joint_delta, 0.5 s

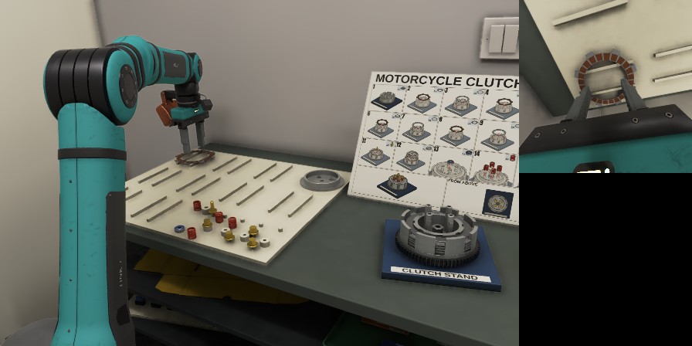R joints -15 17 83 0 79 -63, 804 197 912, 0 0 -100, -98 21 0, 54. Camera -292 -443 1312, 86 35 -37, 35 -94 -6

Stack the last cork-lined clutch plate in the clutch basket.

R500502521500477500500
